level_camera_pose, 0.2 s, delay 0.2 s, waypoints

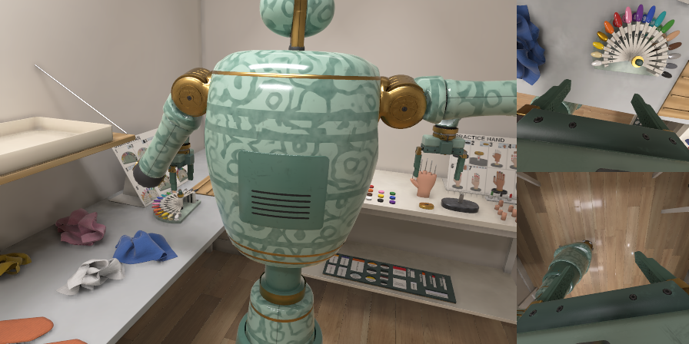R 568 362 1073, 0 100 0, 98 0 -17, 110. L -276 490 1291, 0 100 1, 33 -1 94, 110. Base. Camera 654, 1 32 95, 100 -2 0
R642590518500600500598500483110 L431622573500600501533499594110 B500500500

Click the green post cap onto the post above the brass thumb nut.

done
